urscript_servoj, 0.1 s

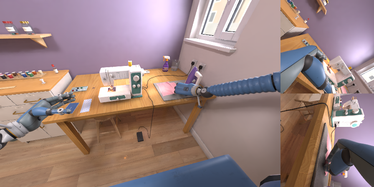R joints 115 65 27 97 -45 18 -96, 791 -574 783, 71 -41 -57, 53 85 5, 0, tips 27 63 197, 30 88 200, 11 72 101, -19 69 89. L joints 129 68 6 112 82 -47 -87, 631 340 940, 25 -97 -3, -97 -25 3, 154, tips 26 17 196, 37 -167 198, 7 -168 200, -22 -169 194. Torso joints 168. Camera 104 -18 1346, 78 -16 -60, -20 -98 0
servoj([2.0123, 1.1316, 0.4781, 1.6970, -0.7871, 0.3209, -1.6679]) # right
rq_move(255) # right
set_thumb([0.027, 0.063, 0.197]) # right
set_index([0.030, 0.088, 0.200]) # right
set_middle([0.011, 0.072, 0.101]) # right
set_ring([-0.019, 0.069, 0.089]) # right
servoj([2.2510, 1.1807, 0.1008, 1.9550, 1.4304, -0.8119, -1.5193]) # left
rq_move(0) # left
set_thumb([0.026, 0.017, 0.196]) # left
set_index([0.037, -0.167, 0.198]) # left
set_middle([0.007, -0.168, 0.200]) # left
set_ring([-0.022, -0.169, 0.194]) # left
set_torso([0.168])

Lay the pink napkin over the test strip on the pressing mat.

servoj([2.0451, 1.1501, 0.4447, 1.7265, -0.7753, 0.3230, -1.6903]) # right
set_thumb([0.029, 0.085, 0.189]) # right
set_index([0.034, 0.065, 0.191]) # right
set_ring([-0.019, 0.069, 0.090]) # right
servoj([2.2522, 1.1812, 0.1001, 1.9557, 1.4301, -0.8115, -1.5195]) # left
